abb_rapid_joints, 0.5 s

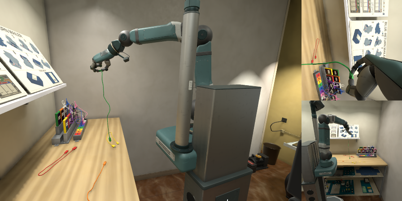R joints -56 -3 99 31 -55, 378 442 483, 64 8 -76, -12 99 0, 4, tips 14 33 107, 20 58 108, 7 45 63. Torso joints 650. Base. Camera -505 491 501, 91 -37 -20, -37 -93 3
MoveAbsJ [-56.1,-2.7,99.1,31.1,-54.6], vmax, fine, tool0;
g_MoveTo 3.8;
Set_thumb [13.6,32.8,107.0];
Set_index [20.1,58.5,108.5];
Set_middle [6.6,44.7,62.8];
Set_torso [649.6];
Set_base [0.0,0.0,0.0];

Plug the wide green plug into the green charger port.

MoveAbsJ [-56.1,-2.7,99.0,31.1,-54.6], vmax, fine, tool0;
g_MoveTo 0.0;
Set_thumb [15.4,44.4,101.1];
Set_index [21.2,43.7,98.4];
Set_middle [6.6,44.7,62.7];
Set_base [0.1,0.0,3.6];
